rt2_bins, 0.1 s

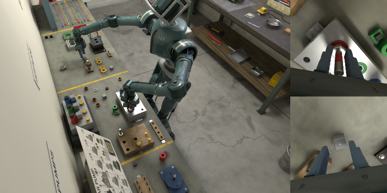R 554 -487 56, 0 0 -100, -58 -82 0, 42. L 429 240 75, 1 0 -100, 57 -82 0, 26. Base. Camera 729 1041 1160, -30 -59 -75, -90 44 1

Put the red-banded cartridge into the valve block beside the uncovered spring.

0 128 128 128 128 128 128 158 128 128 128 129 130 84 254 128 128 128
